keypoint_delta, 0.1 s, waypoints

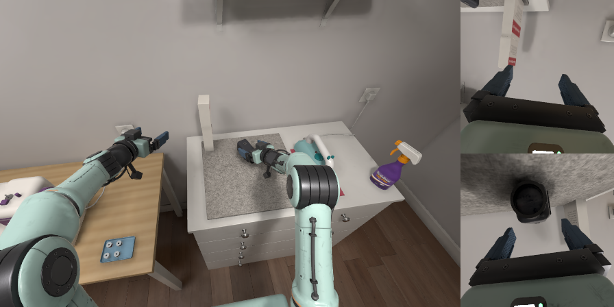R 93 663 611, -43 46 78, -87 0 -49, 94. L -274 470 498, 20 36 91, -98 0 21, 94. Camera 753, 0 76 65, 100 0 0

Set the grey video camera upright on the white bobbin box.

R498534506495500497506500503 L502500501497500499498500502
